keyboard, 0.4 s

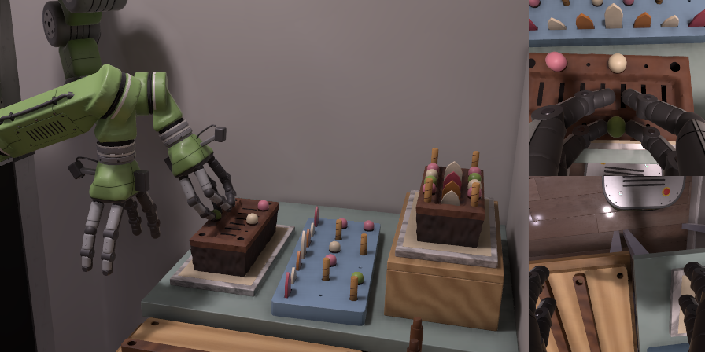R -231 470 1031, 0 100 0, 36 0 93, 126, tips 18 -74 147, 18 74 147, -18 74 147, -18 -74 147. L -83 479 1228, 51 85 -15, -28 0 -96, 5, tips 18 12 145, 18 -10 144, -18 -16 146, -18 16 146. Base. Camera 587, 0 32 95, 100 0 0

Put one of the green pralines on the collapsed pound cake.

L> z25 thumb 0 11 2 index 0 -12 2 middle 0 -13 2 ring 0 13 2
